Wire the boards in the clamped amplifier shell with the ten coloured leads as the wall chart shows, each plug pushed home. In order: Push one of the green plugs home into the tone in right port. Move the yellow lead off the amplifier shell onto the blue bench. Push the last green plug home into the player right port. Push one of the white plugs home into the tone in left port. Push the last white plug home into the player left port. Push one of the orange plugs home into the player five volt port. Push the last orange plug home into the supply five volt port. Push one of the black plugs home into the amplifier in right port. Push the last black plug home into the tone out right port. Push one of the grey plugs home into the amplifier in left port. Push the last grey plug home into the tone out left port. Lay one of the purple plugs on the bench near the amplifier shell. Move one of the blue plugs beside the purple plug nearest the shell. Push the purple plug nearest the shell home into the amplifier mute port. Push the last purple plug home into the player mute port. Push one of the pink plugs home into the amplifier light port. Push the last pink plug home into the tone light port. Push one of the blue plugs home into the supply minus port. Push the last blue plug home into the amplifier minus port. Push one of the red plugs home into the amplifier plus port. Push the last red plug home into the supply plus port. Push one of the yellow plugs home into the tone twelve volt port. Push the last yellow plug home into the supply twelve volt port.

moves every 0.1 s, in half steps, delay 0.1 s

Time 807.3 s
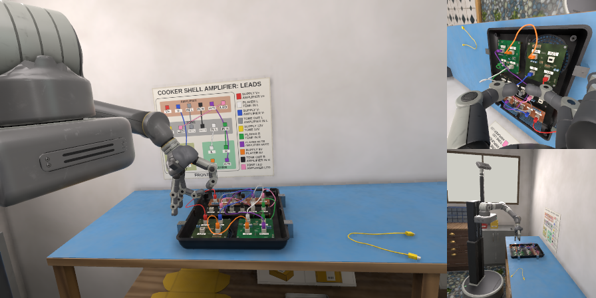C511 R478570445556583494418556509013t500481658i530624657m500517660r470625657e357479407

R562446486490476499500
R571456485489472507500
R576460482490470509500e557464554
R581464480488468511500e568472560
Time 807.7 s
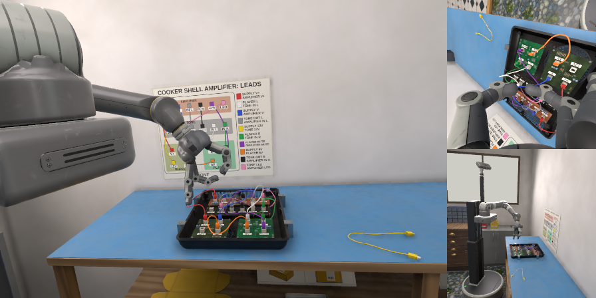C511 R493557442557582500419557487013t500481658i530624657m500517660r470625657e361473411

R588466480486466510500e579472564
R598472479484462509500e601478567
R609480475481458510500e618492567
R613488474480458510500e627502561
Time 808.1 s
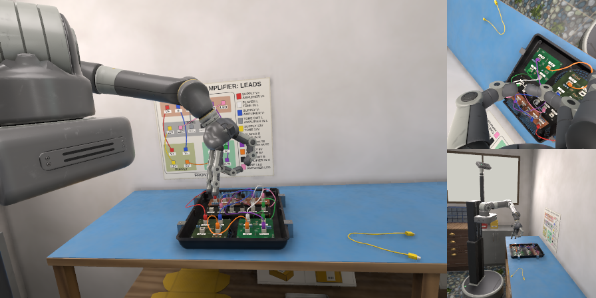C511 R513550437550587504422547458013t500481658i530624657m500517660r470625657e380468426

R614498477478458507500e628514551
R617512475479458505500e630524541
R615522475478458503500
R615530475478458501500
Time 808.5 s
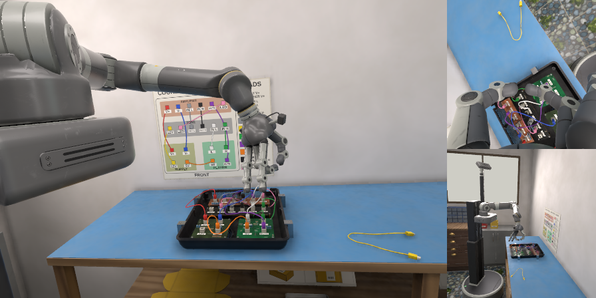C511 R539551431543590504438533428013t500481658i530624657m500517660r470625657e409470438

R613532474480460497500e610558507
R613530474480460495500
R612530476479460493500
R614530477481460489500
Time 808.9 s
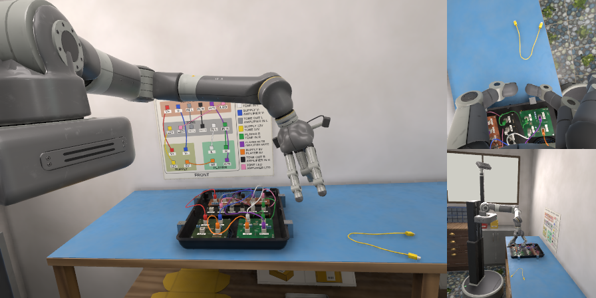C511 R565557426543590502465519408013t500481658i530624657m500517660r470625657e435481440

R612532476481462489500e587564475
R607534478483464488500e583566470
R600540480486464485500
R589546481489466483500
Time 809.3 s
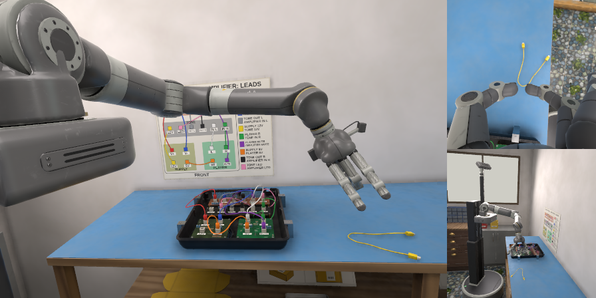C511 R587564421548588502491507401013t500481658i530624657m500517660r470625657e457494434

R578550483489470483500
R566558487491472484500
R557566488493472485500
R553568489495474483500e533550461
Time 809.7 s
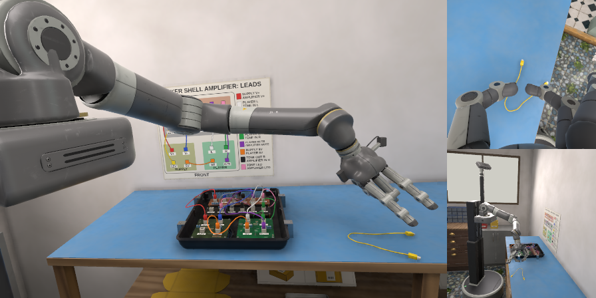C511 R607577417556582507518496402013t500481658i530624657m500517660r470625657e470506426

R548568491497476484500e532536464
R541560493498480487500e534520470
R534552493498484487500e532508475
R524540498500488489500e524504481
